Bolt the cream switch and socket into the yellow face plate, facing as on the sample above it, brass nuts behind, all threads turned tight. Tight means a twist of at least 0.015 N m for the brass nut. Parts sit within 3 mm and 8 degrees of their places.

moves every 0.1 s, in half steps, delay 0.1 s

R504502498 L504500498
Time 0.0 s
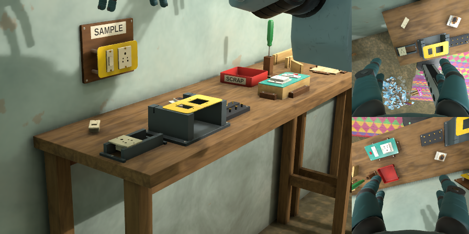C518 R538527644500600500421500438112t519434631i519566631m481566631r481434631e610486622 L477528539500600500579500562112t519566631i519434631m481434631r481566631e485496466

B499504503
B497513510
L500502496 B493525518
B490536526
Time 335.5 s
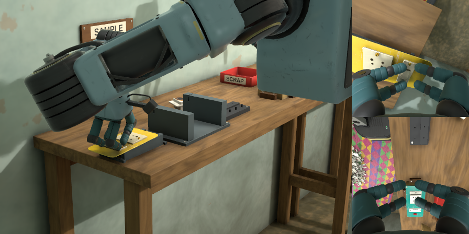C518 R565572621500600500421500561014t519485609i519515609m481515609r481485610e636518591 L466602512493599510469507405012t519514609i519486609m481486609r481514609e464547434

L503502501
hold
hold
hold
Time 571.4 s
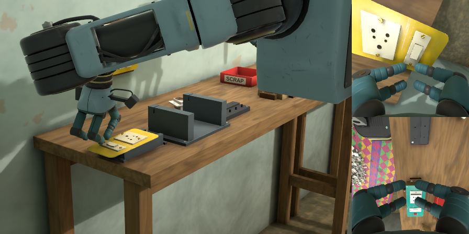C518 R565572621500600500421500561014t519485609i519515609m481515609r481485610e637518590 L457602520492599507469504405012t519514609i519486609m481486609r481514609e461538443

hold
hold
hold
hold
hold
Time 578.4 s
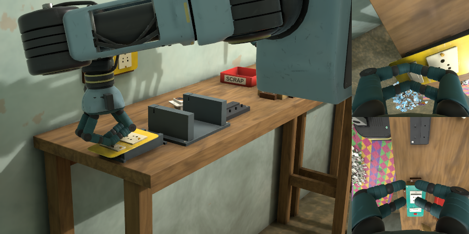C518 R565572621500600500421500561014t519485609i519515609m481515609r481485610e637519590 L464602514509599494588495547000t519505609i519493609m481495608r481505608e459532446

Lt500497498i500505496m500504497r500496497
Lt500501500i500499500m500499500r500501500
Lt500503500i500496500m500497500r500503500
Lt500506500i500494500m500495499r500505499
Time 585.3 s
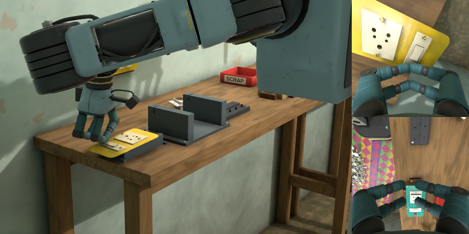C518 R565572621500600500421500561014t519485609i519515609m481515609r481485610e637518590 L457602520492599507469504405000t519506609i519494609m481495608r481505608e461537444

hold
L508502509501526502500
L510502513501554502500
L514502516502576504500
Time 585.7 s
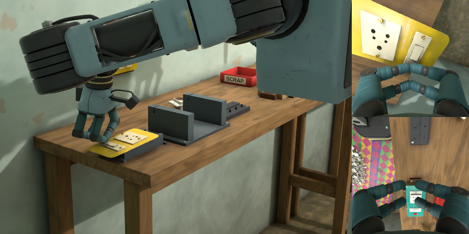C518 R565572621500600500421500561014t519485609i519515609m481515609r481485610e637518590 L457602521493599509454504411000t519505608i519495608m481495608r481505608e460537444

L514502516502584504500
L515500513503586503500m500516486r500484486
L516502512503584503500
L513502510503562501500t500489491
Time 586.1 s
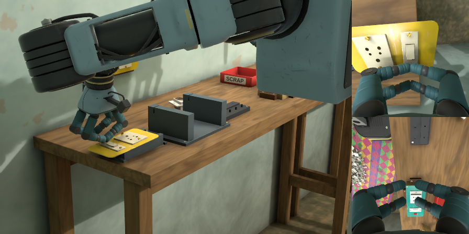C518 R565572621500600500421500561014t519485609i519515609m481515609r481485610e637518590 L458602522496599512422504437000t519505608i519494609m481495608r481505608e460536443

hold
L509502505
hold
hold
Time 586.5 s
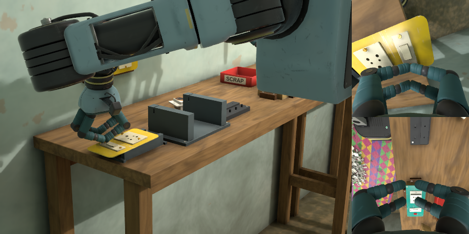C518 R565572621500600500421500561014t519485609i519515609m481515609r481485610e637518590 L459602523497599514414505450000t519505608i519494609m481495608r481505608e460536443

hold
L513502505503544497500
L520502506506590493500e497490477
L527502506506628493500
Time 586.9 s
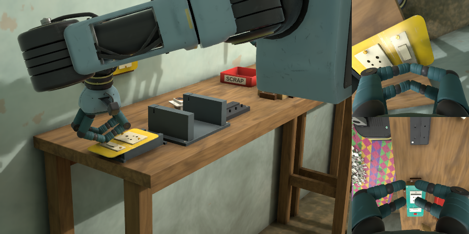C518 R565572621500600500421500561014t519485609i519515609m481515609r481485610e637518590 L460602523504599515403507475000t519505608i519494609m481495608r481505608e460536443

L528502503506646493500
L529502496503654497500
L527502492502656499500
L525502487503658503500
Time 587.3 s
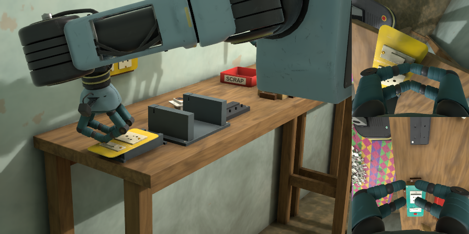C518 R565572621500600500421500561014t519485609i519515609m481515609r481485610e637518590 L464602523515599508417509556000t519505608i519494609m481495608r481505608e460535445

L524502485507656506500
L519502483510652507500
L514502483512644508500
L510502483516634506500
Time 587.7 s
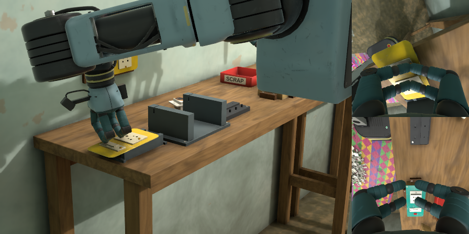C518 R565572621500600500421500561014t519485609i519515609m481515609r481485610e637518590 L466602519514599500485502599000t519505608i519494609m481495608r481505608e460534447

L506504484515624504500
L504504485512614503500
L503502488508608503500
L500502491505602502500
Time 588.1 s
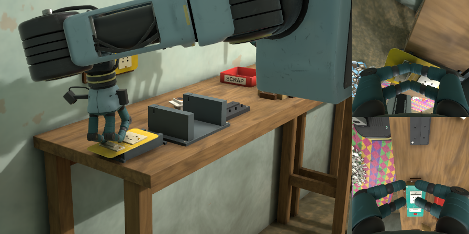C518 R565572621500600500421500561014t519485609i519515609m481515609r481485610e637518590 L466602517512599499540496591000t519505608i519493609m481495608r481505608e460533445

L499502492503598503500
L497502493503592501500e496488486
L496502495503584501500
L499502498502560499500
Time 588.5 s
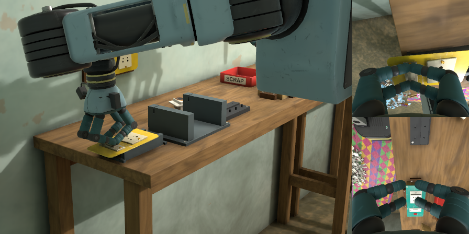C518 R565572621500600500421500561014t519485609i519515609m481515609r481485610e637518590 L465602515509599495580495560000t519505608i519493609m481495608r481505608e459532446

hold
hold
L506502504500506500500
hold
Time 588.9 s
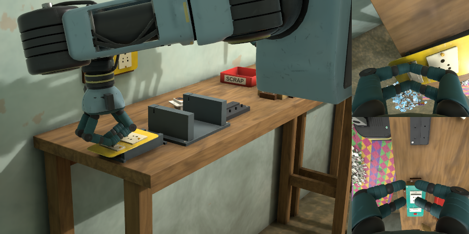C518 R565572621500600500421500561014t519485609i519515609m481515609r481485610e637518590 L464602514509599494588495548000t519505608i519493609m481495608r481505608e459531446

hold
L505502502
L504500500
hold
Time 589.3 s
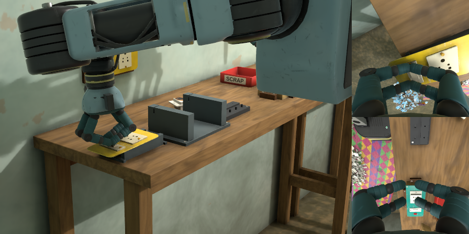C518 R565572621500600500421500561014t519485609i519515609m481515609r481485610e637518590 L464602514509599494588495547000t519505608i519493609m481495608r481505608e459531446

hold
hold
L503500501
hold
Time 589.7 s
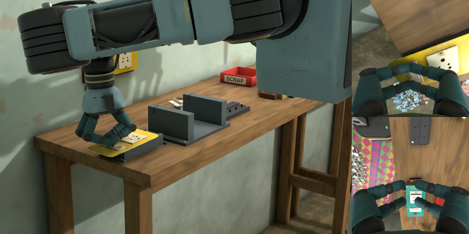C518 R565572621500600500421500561014t519485609i519515609m481515609r481485610e637518590 L464602514509599494588495547000t519505609i519493609m481495608r481505608e459531446

hold
hold
Lt500493495i500511492m500510492r500490492
Lt500499499i500502499m500502499r500498499
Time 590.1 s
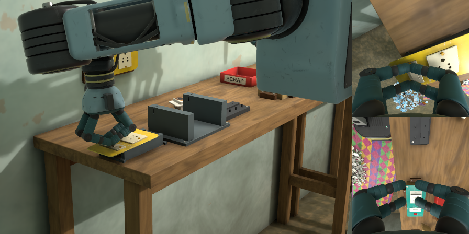C518 R565572621500600500421500561014t519485609i519515609m481515609r481485610e637518590 L464602514509599494588495547000t519505609i519493609m481495608r481505608e459531446

Lt500502500i500498500m500498500r500502500
Lt500505500i500495500m500495500r500505500
Lt500510500i500492500m500491499r500508499
Lt500511501i500494500m500492500r500507500
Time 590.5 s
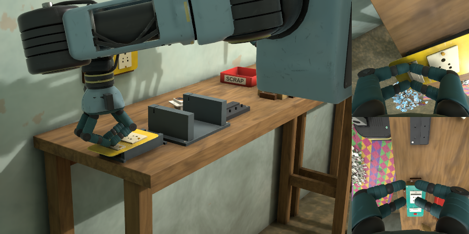C518 R565572621500600500421500561014t519485609i519515609m481515609r481485610e637518590 L464602514509599494588495547001t519507608i519490608m481491609r481509609e459531445

Lt500510501i500495501
Lt500503500i500498500
L503500501498494501500t500499500m500499500
L504494500498480501500i500501500m500501500
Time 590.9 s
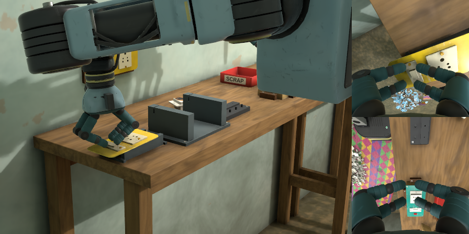C518 R565572621500600500421500561014t519485609i519515609m481515609r481485610e637518590 L464602514509599494587495549014t519515609i519485609m481485609r481514609e459531446

L507490501498472501500i500501500m500501500
L507492501498476501500
L505496502
hold
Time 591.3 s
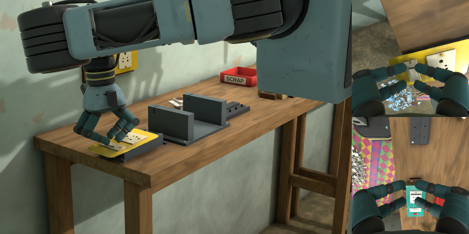C518 R565572621500600500421500561014t519485609i519515609m481515609r481485610e637518590 L465600514509599494581496558012t519515609i519486609m481486609r481514609e459531445

hold
hold
L503482501501464502500
L502464499502428505500
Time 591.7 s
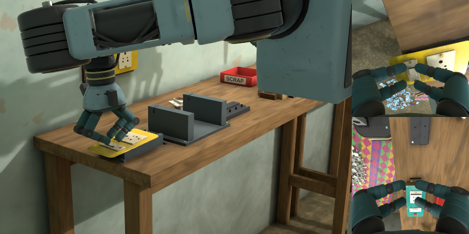C518 R565572621500600500421500561014t519485609i519515609m481515609r481485610e637518590 L465600514509599495578496562012t519515609i519486609m481486609r481514609e459531445

L499452494503394507500
L496454491501378508500
L494460485499368507500
L490462482499364507500
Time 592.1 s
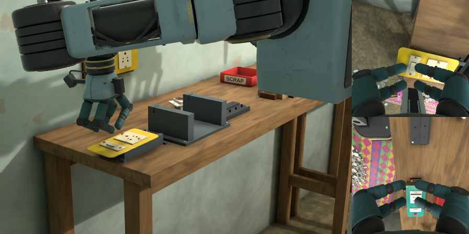C518 R565572621500600500421500561014t519485609i519515609m481515609r481485610e637518590 L463591512506600501518498598012t519515609i519486609m481486609r481514609e458529440

L489466479496364506500
L487468475496362506500e501480447
L487470475493362505500e502482454
L486472473497370499500
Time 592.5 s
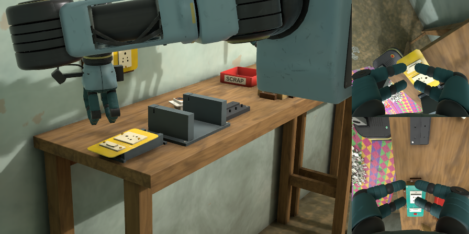C518 R565572621500600500421500561014t519485609i519515609m481515609r481485610e637518590 L461586508501600502445499583012t519515609i519486609m481486609r481514609e458526435

L483480470517406475500
L477490467545448452500
L473498459569478437500
L471504458582492433500
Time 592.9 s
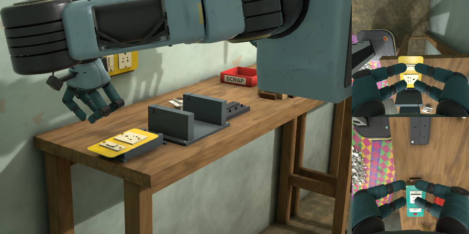C518 R565572621500600500421500561014t519485609i519515609m481515609r481485610e637518590 L459584504519596522422501563012t519515609i519486609m481486609r481514609e461527420

L473520468589496433500
L478540479591496434500
L487570495591496434500
L493590503586494438500
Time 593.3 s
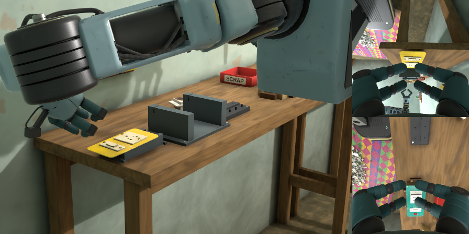C518 R565572621500600500421500561014t519485609i519515609m481515609r481485610e637518590 L456590501554555564423502563012t519515609i519486609m481486609r481514609e468533407

L498574505564494457500
L500546504538494477500
hold
hold
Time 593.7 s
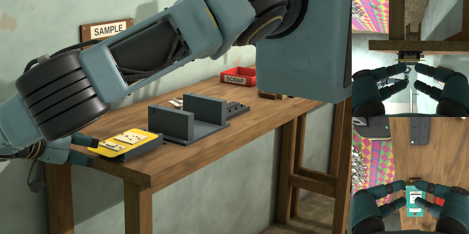C518 R565572621500600500421500561014t519485609i519515609m481515609r481485610e637518590 L456597502559532575421500562012t519515609i519486609m481486609r481514609e469543411

hold
hold
L503502501500500500500
hold
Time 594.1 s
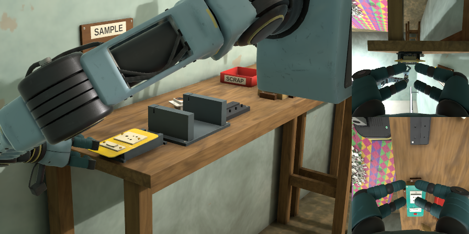C518 R565572621500600500421500561014t519485609i519515609m481515609r481485610e637518590 L456598502558531575421500561012t519515609i519486609m481486609r481514609e469543412

L504500500
hold
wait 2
L501462497472500521500t500506500i500493500m500493500r500506500
L499428494444502542500t500515504i500485504m500485504r500515504
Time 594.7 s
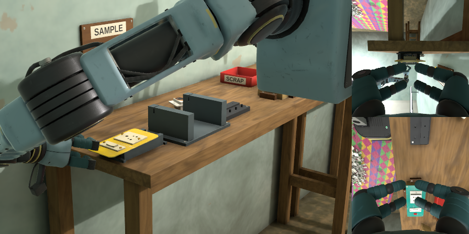C518 R565572621500600500421500561014t519485609i519515609m481515609r481485610e637518590 L456595502557539572421500562017t519517609i519484609m481484609r481516609e469542411

L503414497423502560500t500525516i500472519m500472519r500527519
L511426504416500567500t500533521i500467521m500467521r500533521
L518452521413498571500i500474517r500526517
L524476535413498571500
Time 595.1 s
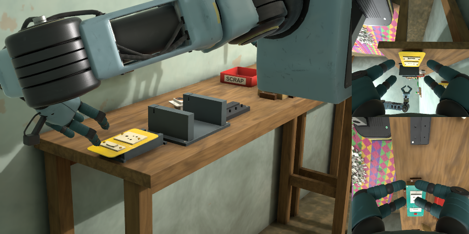C518 R566572621500600500421500561014t519485609i519515609m481515609r481485610e637518590 L457586501540579547422501563078t519548629i519454629m481454629r481546629e466529409

L528494544412498573500t500507502i500491502m500491502r500509502e452474615
L530502548418504573500t500503501i500495501m500495501r500505501
L525502542446542561500
L523502532475586542500
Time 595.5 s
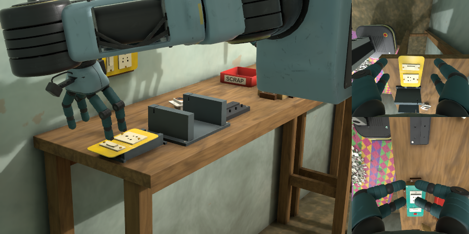C518 R565572622500600500421500561014t519485609i519515609m481515609r481485610e637518590 L460586507506600507425500566093t519555631i519445631m481445631r481555631e459526430

L519506522492620521500
L519508518500636509500
L517510519502642505500
L518510521503644503500
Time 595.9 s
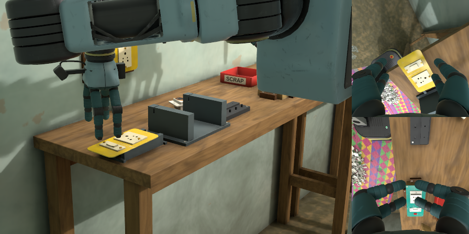C518 R565572621500600500421500561014t519485609i519515609m481515609r481485610e637518590 L463587511499600503496497600094t519555631i519445631m481445631r481555631e458526436

L518510521503646503500
L517510519503646503500e501498487
L517510519503644503500e500494489
L517510519503644503500
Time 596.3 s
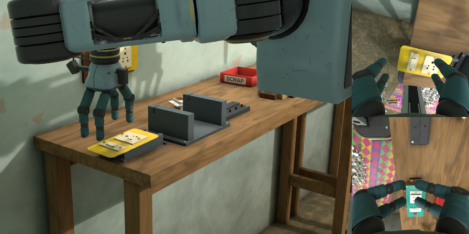C518 R565572621500600500421500561014t519485609i519515609m481515609r481485610e637518590 L465588514501600505569496572094t519555631i519445631m481445631r481555631e458525439

L517508519503644503500
L517508519502646505500
L518508521502646505500
L518510521502644505500
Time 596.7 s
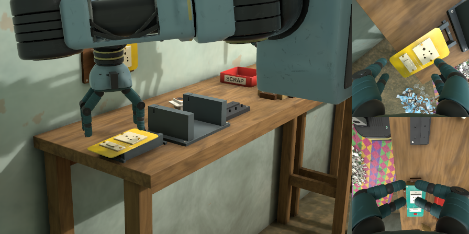C518 R565572621500600500421500561014t519485609i519515609m481515609r481485610e637519590 L467589516502600505600497509094t519555631i519445631m481445631r481555631e458525442

L519510522502636505500
L519510522502622504500
L514508518502584504500
L508506509501546502500
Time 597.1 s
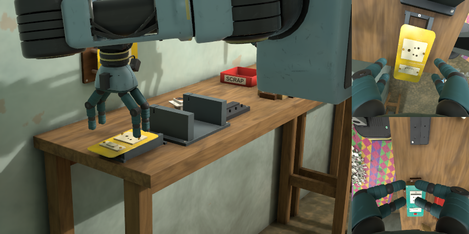C518 R565572621500600500421500561014t519485609i519515609m481515609r481485610e637519590 L470591520503600504581500442094t519555631i519445631m481445631r481555631e458526446

hold
hold
hold
L503500503
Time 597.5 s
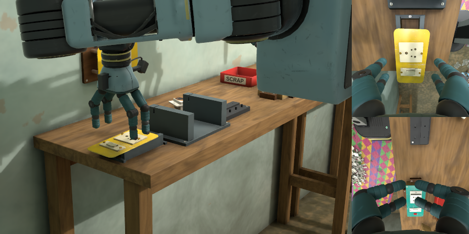C518 R565572621500600500421500561014t519485609i519515609m481515609r481485610e637519590 L470591520503600504578500438094t519555631i519445631m481445631r481555631e458526446

hold
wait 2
L504526500498502501500
L505548502498504501500
L505556502
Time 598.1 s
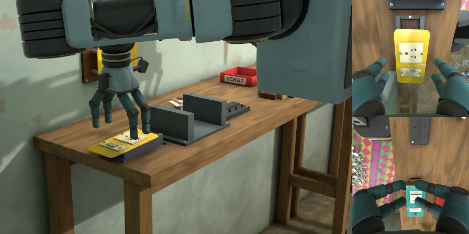C518 R565572621500600500421500561014t519485609i519515609m481515609r481485610e637519590 L470594520503600503578500437094t519555631i519445631m481445631r481555631e459527447

L505546502e500512480
L503530503
hold
L503506501
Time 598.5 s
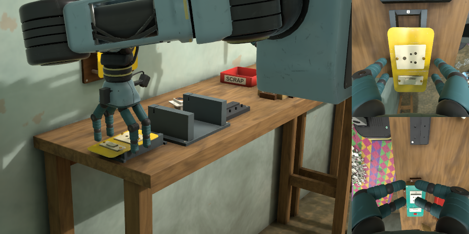C518 R565572621500600500421500561014t519485609i519515609m481515609r481485610e637518590 L471600520503600503577500437094t519555631i519445631m481445631r481555631e459529448

hold
hold
Lt500495500i500506500m500506500r500494500
Lt500496500i500502500m500503500r500498500
Lt500495500i500508501m500508501r500492501
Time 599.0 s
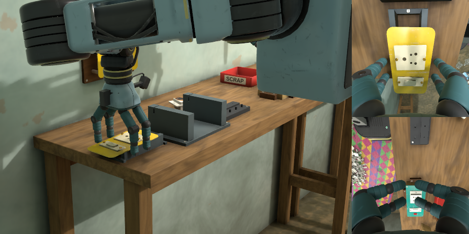C518 R565572621500600500421500561014t519485609i519515609m481515609r481485610e637518590 L471600520503600503577500437088t519552631i519448631m481448631r481552631e459529448

Lt500496500i500505500m500505500r500495500
Lt500495500m500505500
Lt500495500i500503500m500504500r500497500
Lt500495500i500504500m500504499r500496500
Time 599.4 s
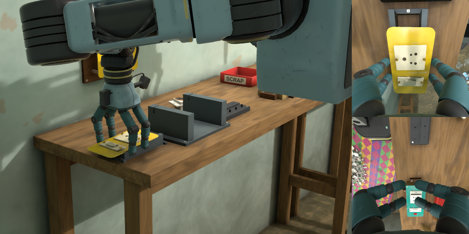C518 R565572621500600500421500561014t519485609i519515609m481515609r481485610e637518590 L471600520503600503577500437079t519547631i519452631m481453631r481548631e459529448

Lt500499500i500501500m500502500r500499500
Lt500496500i500507500m500508500r500493500
Lt500493500i500513500m500513500r500488500
Lt500492500
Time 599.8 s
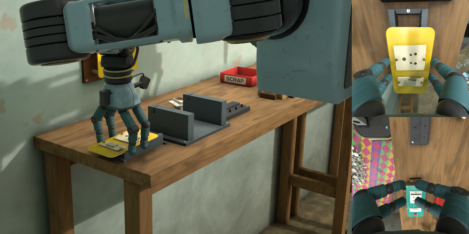C518 R565572621500600500421500561014t519485609i519515609m481515609r481485610e637518590 L471600520503600503577500437076t519546631i519454631m481454631r481546631e459529448

hold
Li500511500
hold
hold
hold
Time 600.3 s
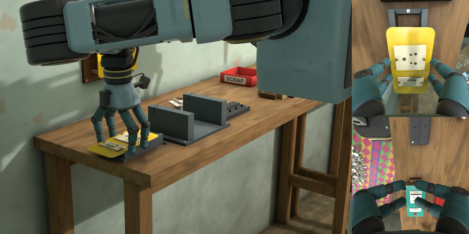C518 R565572621500600500421500561014t519485609i519515609m481515609r481485610e637518590 L471600520503600503577500437075t519546631i519454631m481454631r481546631e459529448

hold
L503496501
L503490501
L503484501
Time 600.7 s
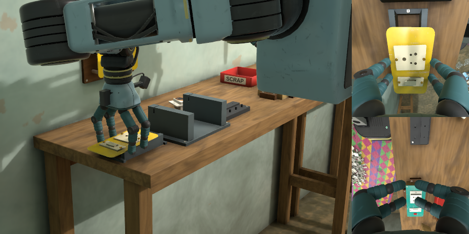C518 R565572621500600500421500561014t519485609i519515609m481515609r481485610e637518590 L471599520503600503577500437075t519546631i519454631m481454631r481546631e459529448

L503478503
L503472503
L503468501500494500500
L503474501499464498500
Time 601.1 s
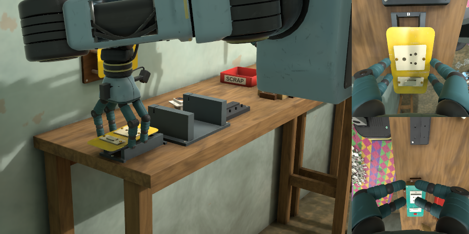C518 R565572621500600500421500561014t519485609i519515609m481515609r481485610e637518590 L471595520502600503578500437075t519546631i519454631m481454631r481546631e459527447

L501484502498430495500
L501492502497406493500
L501498502495392493500
L503498501495388493500
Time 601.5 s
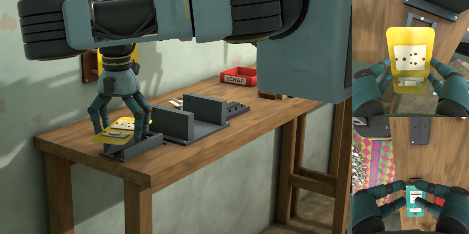C518 R565572621500600500421500561014t519485609i519515609m481515609r481485610e637518590 L470593520504600503599496484075t519546631i519454631m481454631r481546631e459527447

L503500501495386493500
L502500499496386495500
L503498501496386495500e498500470
L503498501496386495500
